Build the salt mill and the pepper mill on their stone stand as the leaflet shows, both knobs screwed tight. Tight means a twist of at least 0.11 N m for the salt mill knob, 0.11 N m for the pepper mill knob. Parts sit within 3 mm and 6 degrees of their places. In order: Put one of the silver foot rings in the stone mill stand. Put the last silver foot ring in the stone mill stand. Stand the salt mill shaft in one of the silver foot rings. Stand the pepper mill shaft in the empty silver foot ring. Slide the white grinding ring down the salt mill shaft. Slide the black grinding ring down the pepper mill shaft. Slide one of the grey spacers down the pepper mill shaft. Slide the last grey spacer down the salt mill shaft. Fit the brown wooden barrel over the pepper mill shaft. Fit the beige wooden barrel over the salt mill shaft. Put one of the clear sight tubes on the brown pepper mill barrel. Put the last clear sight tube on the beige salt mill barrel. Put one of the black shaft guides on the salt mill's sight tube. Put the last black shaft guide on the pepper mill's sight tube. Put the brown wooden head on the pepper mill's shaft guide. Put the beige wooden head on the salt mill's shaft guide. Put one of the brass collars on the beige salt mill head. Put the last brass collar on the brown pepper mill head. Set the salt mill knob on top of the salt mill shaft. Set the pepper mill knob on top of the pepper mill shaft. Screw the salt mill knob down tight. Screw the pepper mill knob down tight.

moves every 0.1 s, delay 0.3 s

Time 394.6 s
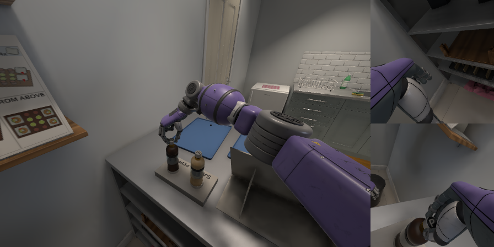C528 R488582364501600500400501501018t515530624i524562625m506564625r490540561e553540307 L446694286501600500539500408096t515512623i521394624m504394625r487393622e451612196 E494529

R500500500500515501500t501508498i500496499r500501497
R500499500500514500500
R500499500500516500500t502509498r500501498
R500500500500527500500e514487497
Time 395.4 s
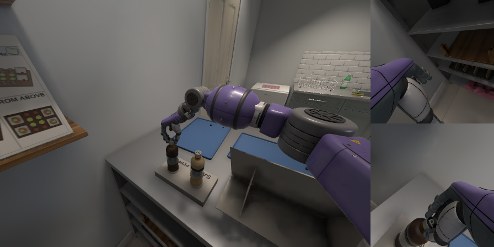C528 R488583364500600500420500560018t514529624i524562625m507564625r490542556e567535305 L446694287501600500539500408096t515512623i521394624m504394625r487393622e451612197 E494529

R499500501500553500500
R499500501500558500500t503514496m500492497
R499500501500559500500
R499500500500558499500e442499500
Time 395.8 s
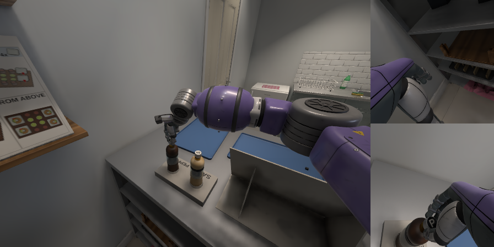C528 R488583364499600500470500595018t515530624i524562625m506563625r490543556e565533305 L446694287501600500539500408096t515512623i521394624m504394625r487393622e451612197 E494529

R499500500499556499500
R499500499499551499500
R499500499500541499500
R500500499500533499500
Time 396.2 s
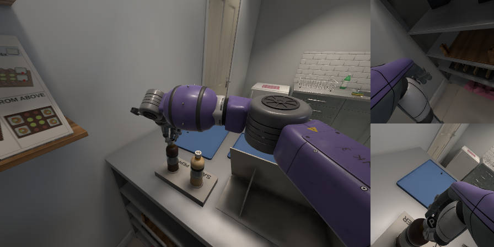C528 R488582364499600501560500580017t515530624i524562625m506563625r490543556e539531306 L446694286501600500539500408096t515512623i521394624m504394625r487393622e451612196 E494529

R500500499499523500500
R500500498500515500500
R500500498500508499500t502510498i499495499m499493498
Rt502509498i499496499m499494498
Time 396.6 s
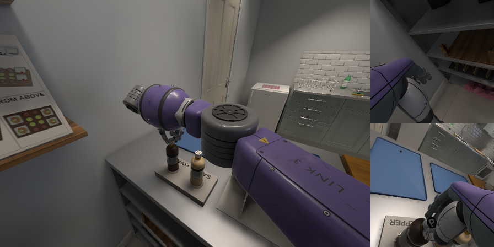C528 R488582364500600501590500543017t515530624i524562625m506563625r490543556e521534301 L446694286500600500539500408096t515512623i521394624m504394625r487393622e451612196 E494529

R500500500500500500500
hold
hold
Rt501509498m500495498
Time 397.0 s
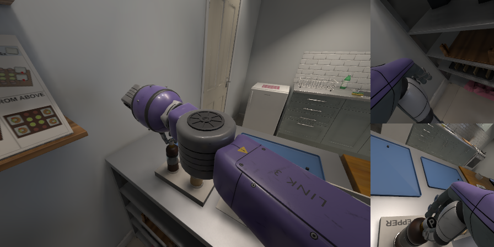C528 R488582363501600500594499534018t515529624i524562625m506563625r490543556e511535296 L446694286501600500539500408096t515512623i521394624m504394625r487393622e451612196 E494529

Rt501504499i500498499m500498499
Rt500499500i500501500m500501500
R500500500500499500500t500499500
R500500500500496500500t500498500i500502500m500502500
R500500500500492500500t500498500i500502500m500502500
R500500500500483500500t500496500i500504500m500504500
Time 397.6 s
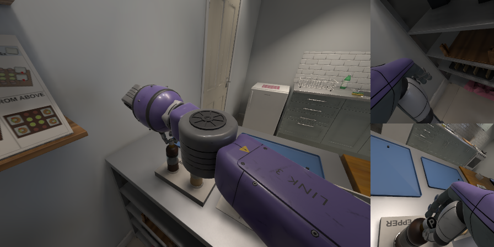C528 R488582364500600500594500534020t515528624i525563625m506564625r490543556e512535296 L446694286501600500539500408096t515512623i521394624m504394625r487393622e451612196 E494529

R500499500499473500500i500506500m500504500r500498504e545492516
R501499500499463501500r500497506
R501500499499455501500i499503500r500498507
R500501499499448501500r500499506e561494508
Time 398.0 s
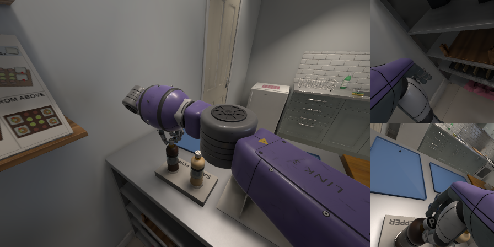C528 R488582364501600500582499557028t515524624i524567625m506568625r490543556e526533303 L446694286501600500539500408096t515512623i521394624m504394625r487393622e451612196 E494529

R500500499500443501500r500500504
R500500499500441500500r500500503
R500500500499442500500m501501500e546505496
R500500501499446501500
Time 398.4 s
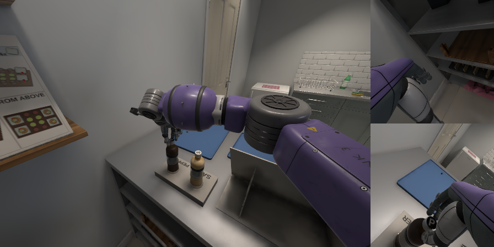C528 R488582364500600500532500595031t515524624i524570625m506569625r490541564e545531306 L446694286501600500539500408096t515512623i521394624m504394625r487393622e451612196 E494529

R500500501500450501500
R500500501500452501500
R500499502500456501500
R500500502499456501500
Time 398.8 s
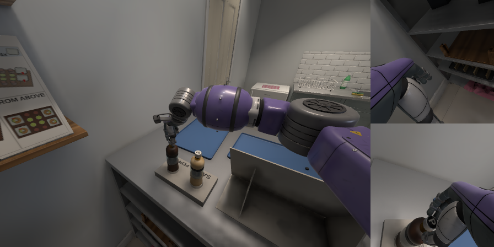C528 R488583363501600500443501583031t515524624i523570625m507570625r490541566e566534305 L446694286501600500539500408096t515512623i521394624m504394625r487393622e451612196 E494529

R500501501499455501500
R500501501500457501500
R500501501501460500500
R499500500500467500500
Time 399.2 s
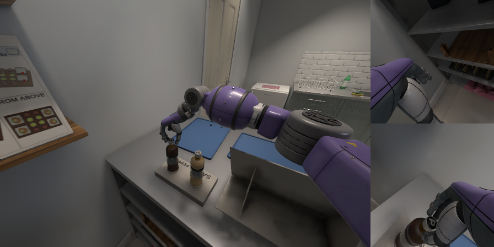C528 R488582364500600499405500530031t515524624i523570625m507570625r490541566e562541306 L446694286501600500539500408096t515512623i521394624m504394625r487393622e451612196 E494529

R499499499500478500500
R500500499501488499500
R501500500501495499500
R501500501500499499500
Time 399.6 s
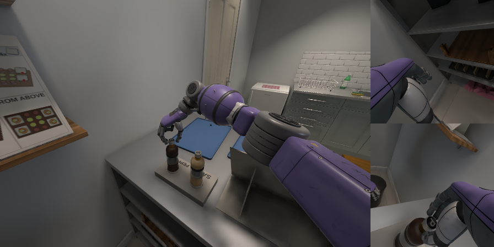C528 R488582364499600499401499483031t515524624i523570625m507570625r490541566e544539306 L446694286501600500539500408096t515512623i521394624m504394625r487393622e451612196 E494529

hold
hold
R500500500
Rt500505500i500496500m500495500
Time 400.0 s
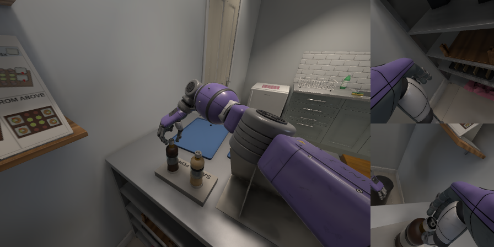C528 R488582364500600500402500479031t515524624i523570625m507570625r490541566e540538306 L446694286501600500539500408096t515512623i521394624m504394625r487393622e451612196 E494529

Ri500495500
Rt500505500i500495500m500495500
R500500500500501500500t500504500i500495500m500495500
Rt500504500i500495500m500495500
Rt500502499i500499499m500499499
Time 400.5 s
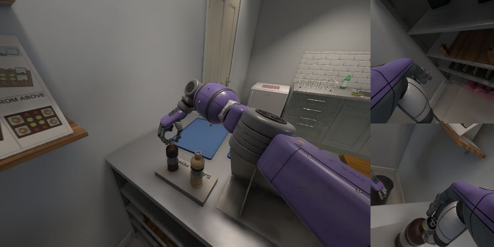C528 R488582364500600500402500479025t515527624i523567625m507567625r490541566e540538306 L446694286501600500539500408096t515512623i521394624m504394625r487393622e451612196 E494529

R500500500500502500500t501507498i500498499m499497498r500500499
R500500500500505500500t501513496i499496498m499495497r500500497
R500500500500510500500t501514496i499495498m499493497
R500500500500518500500i499494498r500500497e534503501
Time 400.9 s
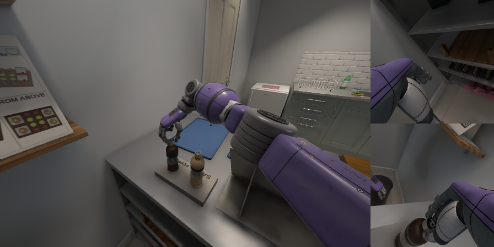C528 R488582364500600500402500480020t515528625i524563625m507564626r490541566e542539306 L446694286501600500539500408096t515512623i521394624m504394625r487393622e451612196 E494529

R500500500500527500500r500500497
R501500500500536501500m500493498
R500500499500541501500i499495499r500500497
R500500499500544501500
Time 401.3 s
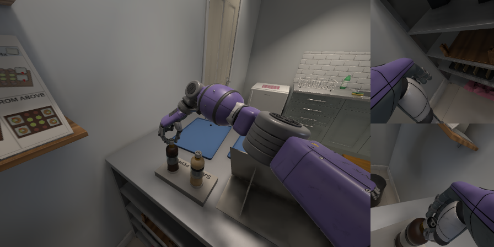C528 R488582364501600500400501500018t515530624i524562625m506564625r490541562e555540307 L446694286501600500539500408096t515512623i521394624m504394625r487393622e451612196 E494529

R499500499500544501500r500501497e517482497
R500500499500545501500e505488499
R500500500500546500500
R499500500500550500500r500501498
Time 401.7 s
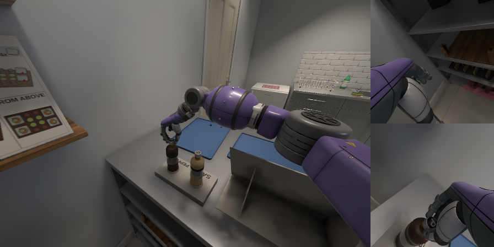C528 R488583364501600500418500558018t514530624i523562625m506564625r490541559e567536305 L446694286501600500539500408096t515512623i521394624m504394625r487393622e451612196 E494529

R499500501500555500500
R499500501500559500500
R500500501500560500500
R500500500500558499500e441499498
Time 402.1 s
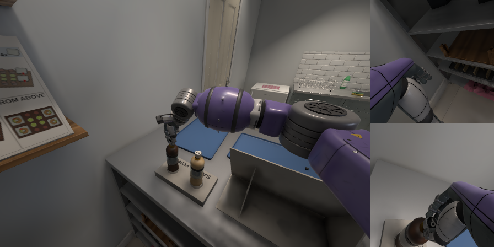C528 R488583364500600500476500597018t514530624i523562625m506564625r490542557e560533306 L446694287501600500539500408096t515512623i521394624m504394625r487393622e451612197 E494529

R499500499500555499500
R499500498500545499500
R500500498499532499500
R500500498499518500500
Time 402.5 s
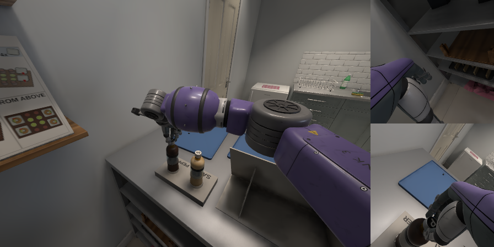C528 R488583364500600501558500582018t514530624i523562625m506564625r490543556e537533305 L446694286501600500539500408096t515512623i521394624m504394625r487393622e451612196 E494529

hold
R500500499
hold
Rt502512497
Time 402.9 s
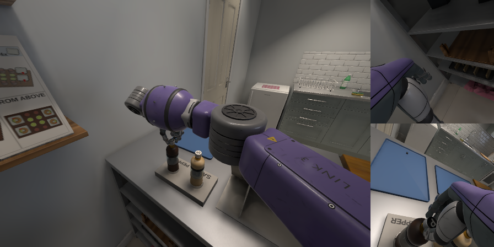C528 R488583364500600500585500553018t514530624i523562625m506564625r490543556e525534302 L446694286501600500539500408096t515512623i521394624m504394625r487393622e451612196 E494529

R500500500t501506499i500498500m500496499
Rt500499500i500501500m500501500
hold
Rt500499500i500502500m500502500
R500500500500496499500t500498500i500502500m500502500
R500500500500491499500t500497500i500504500m500503500
R500500501500479500500t500496500m500503500e528495508
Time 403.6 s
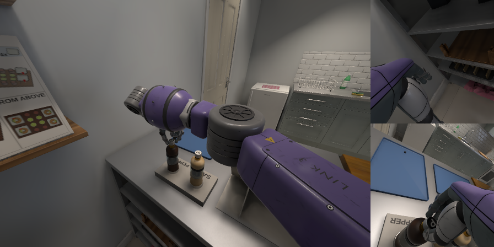C528 R488583364500600500585500552021t514529624i524563625m506565626r490543556e525535302 L446694286501600500539500408096t515512623i521394624m504394625r487393622e451612197 E494529

R500500501500464500500i500503500m500503500r500499504
R501500500499452500500t501498500i500502500r500499505
R501500499499445501500i500502500r500499505e560497506
R501500499499442501500r500499506
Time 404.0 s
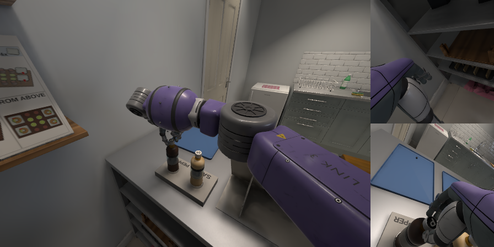C528 R488583364501600500565499576028t514525624i524568625m506569626r490542556e536533305 L446694286501600500539500408096t515512623i521394624m504394625r487393622e451612196 E494529

R501500499500441501500r500499505
R500499500500444501500r500499504e540506495
R500500500500447501500
R500499501500450501500
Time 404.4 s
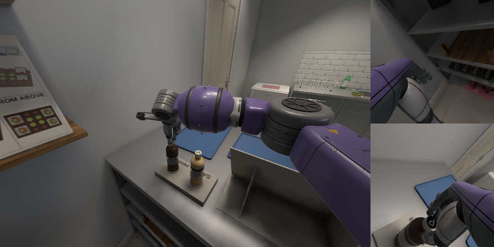C528 R488583363501600500497500600031t515524624i524569625m506570626r490541563e555533307 L446694286501600500539500408096t515512623i521394624m504394625r487393622e451612196 E494529

R501501501500453501500
R500499502500455501500
R500500502499455501500
R500500501499455500500
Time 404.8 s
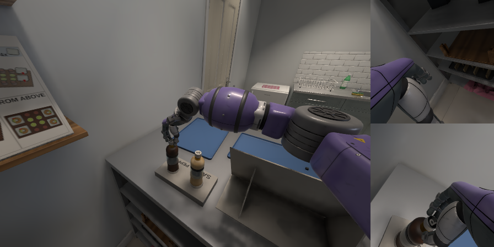C528 R488583363501600501428500570031t515524624i524570625m506570626r490540566e567536305 L446694286501600500539500408096t515512623i521394624m504394625r487393622e451612197 E494529

R499500501500457500500
R499500500501465500500
R499500499501476500500
R500500500500487500500
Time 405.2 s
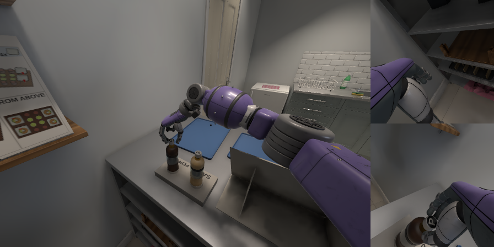C528 R488582364500600500401500511031t515524624i524570625m506570626r490540566e559542306 L446694286501600500539500408096t515512623i521394624m504394625r487393622e451612196 E494529

hold
hold
R501500500501500499500
hold
